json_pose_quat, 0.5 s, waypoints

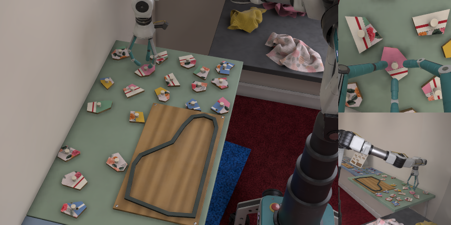R 667 -361 49, 0 0 -100, 20 98 0, 35, tips 0 -22 200, 21 13 200, -21 12 200. Base. Camera 378 1156 1420, 9 -67 -73, -99 -13 1
{"arm": {"position": [0.667, -0.361, 0.049], "rotation": [0.002, -0.099, -0.995, 0.001], "gripper": 0.035, "thumb": [0.000, -0.022, 0.200], "index": [0.021, 0.013, 0.200], "middle": [-0.021, 0.012, 0.200]}, "base": [0.000, 0.000, 0.000]}

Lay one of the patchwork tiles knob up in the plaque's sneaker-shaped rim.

{"arm": {"position": [0.667, -0.361, 0.045], "rotation": [0.000, -0.099, -0.995, 0.001], "gripper": 0.027, "thumb": [0.000, -0.021, 0.200], "index": [0.018, 0.010, 0.200], "middle": [-0.018, 0.010, 0.200]}}
